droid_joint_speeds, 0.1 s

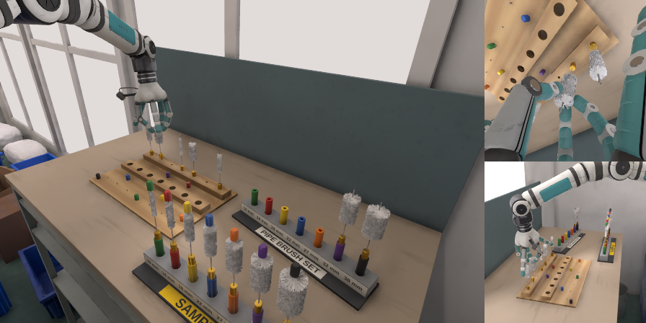R joints -44 70 45 -10 73 45, 591 454 150, 1 -21 -98, 100 4 0, 20, tips 0 -19 147, 111 -36 131, 10 14 147, -11 15 146, -112 -37 130. Torso joints 841. Base. Camera 288 -454 517, 52 71 -47, 81 -58 2

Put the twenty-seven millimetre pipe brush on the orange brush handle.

[0.02, -0.31, 0.12, 0.01, 0.19, -0.05, 0.97, 0.000, 0.013, -0.014, -0.018, 0.006, 0.012, -0.003, -0.014, -0.006, 0.008, -0.008, -0.009, 0.013, 0.004, 0.012, 0.000, 0.000, 0.000, 0.00]
